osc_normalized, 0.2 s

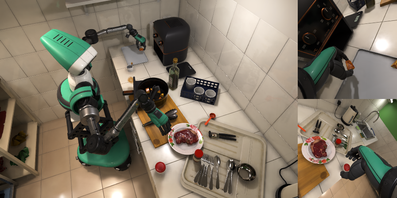R 391 -532 263, -1 0 -100, 55 -84 0, 54, tips 15 12 124, 21 81 126, 4 81 126, -12 82 122, -27 84 109. L 602 396 87, -1 -1 -100, -78 62 0, 21, tips 15 -22 124, 15 -72 125, 6 -44 66, -10 -42 59, -21 -41 53. Base. Camera 171 -998 1123, 20 60 -77, 93 -36 -4

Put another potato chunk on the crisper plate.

[0.000, 0.000, 0.000, 0.000, 0.000, 0.000, -0.13, 0.000, 0.000, 0.000, 0.000, 0.000, 0.000, 0.000, 0.000, 0.000, 0.000, 0.000, 0.000, 0.000, 0.000, 0.000, 0.001, 0.000, 0.035, 0.000, 0.000, 0.000, 0.89, 0.000, 0.000, 0.000, 0.000, 0.000, 0.000, 0.000, 0.000, 0.000, 0.000, 0.000, 0.000, 0.000, 0.000, 0.000, 0.000, 0.000, 0.000]
